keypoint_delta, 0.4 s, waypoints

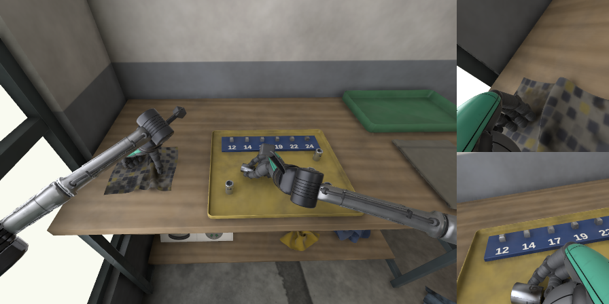R 61 460 395, -63 73 28, 39 -2 92, 9, tips 15 32 124, 16 68 125, 6 44 71, -10 40 63, -21 39 57. L -243 473 426, 0 100 0, 87 0 -49, 72, tips 15 -3 125, 21 -90 125, 4 -89 125, -12 -91 122, -28 -92 108. Base. Head -1 39. Camera 488, 0 70 71, 100 0 0

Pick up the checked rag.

R467462511567546488554543474t502515495i502485496m500500495r500500495l500500496 L500507500504500496497501501t501500499i500500500m500498502r500500500l500499500 E500499
